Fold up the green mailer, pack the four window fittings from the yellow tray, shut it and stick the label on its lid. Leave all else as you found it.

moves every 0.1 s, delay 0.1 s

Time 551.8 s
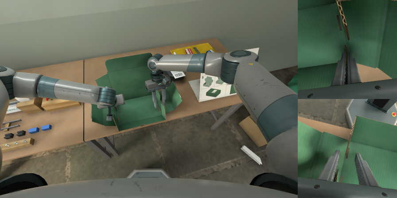C557 R517675355512594467408498461042e577584337 L450680357491592538403500476002e380583318 E500556

R504461497509465506500
R503464497509465506500
R502471496508464506500
R503479494509463506500
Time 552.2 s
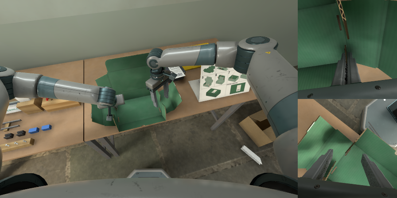C556 R518662354515598485432499427076e584573339 L450680357491592538403500476002e380583319 E500556

R503487491509462506500
R504493489510461507500e523489495
R503497487509461507500e524491494
R503499487509461507500e525491493
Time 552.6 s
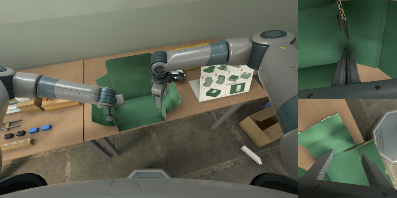C556 R519658351511599502471505404076e591567338 L450680357491592539403500476002e380583319 E500556

R502499486510460507500
R502499486509462507500
R501499490507473505500
hold
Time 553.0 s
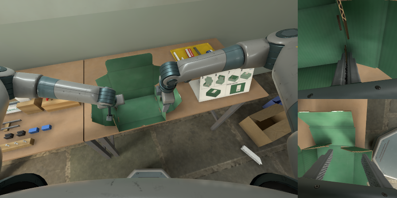C556 R520658347498599516516516403076e600565335 L450680357491592539403500476002e380583319 E500556

hold
hold
hold
R501509500499499500500
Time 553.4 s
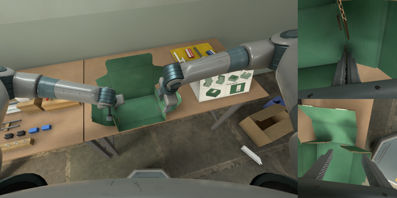C556 R519658346496598517523518404076e603564334 L450680357491592539403500476002e380583319 E500556

R501517500499497500500
R501520500
R501516501
R498507509
